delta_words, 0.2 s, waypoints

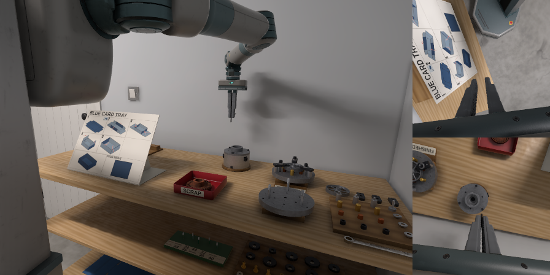R 124 139 1142, 0 100 -1, -94 0 35, 4. L -611 22 980, 0 100 0, -59 0 -81, 19. Base. Camera 390, 0 21 98, 100 -1 0

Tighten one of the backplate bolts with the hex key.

R right 2 down 58 away 17 tipaway 1 cw 1 close 4 L right 0 B500500500
